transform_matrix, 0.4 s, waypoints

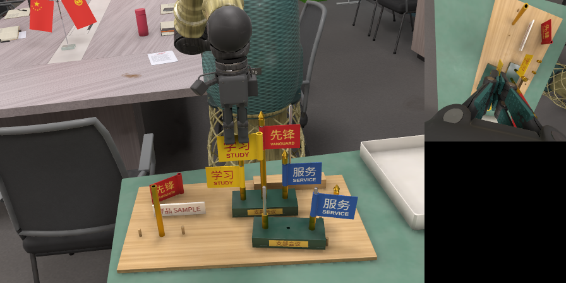R 880 -43 302, -1 0 -100, -100 -6 1, 1. Base. Camera 1744 -5 765, -87 -9 -48, -6 99 -8
matrix: 0.064 -0.998 -0.007 0.880 -0.998 -0.064 0.002 -0.043 -0.002 0.007 -1.000 0.302; gripper: 0.001
base: 0.000 0.000 0.000

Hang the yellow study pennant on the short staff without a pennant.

matrix: -0.075 -0.997 -0.011 0.880 -0.997 0.074 0.004 -0.044 -0.003 0.011 -1.000 0.237; gripper: 0.000
